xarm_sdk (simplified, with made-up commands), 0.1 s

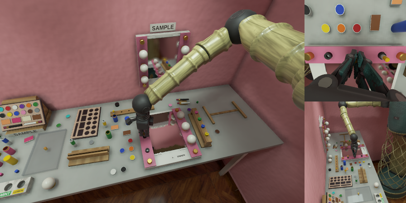R 574 -290 872, 0 0 -100, 55 -84 0, 6. Camera 284 7 1541, 43 -55 -72, -79 -61 0
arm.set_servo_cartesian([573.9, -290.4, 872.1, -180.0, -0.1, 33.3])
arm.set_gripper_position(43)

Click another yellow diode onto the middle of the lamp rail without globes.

arm.set_servo_cartesian([573.1, -291.2, 859.8, -180.0, -0.1, 45.3])
arm.set_gripper_position(46)
